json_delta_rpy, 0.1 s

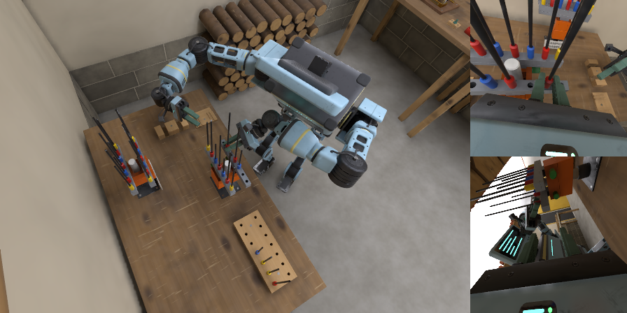R 493 -321 938, -7 100 0, 0 0 -100, 44. L 523 -121 975, 68 -47 -57, -56 -83 1, 15. Base. Camera 948 181 1876, -40 -24 -88, -63 78 7

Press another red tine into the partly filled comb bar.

{"left": {"grip": 0.24}}
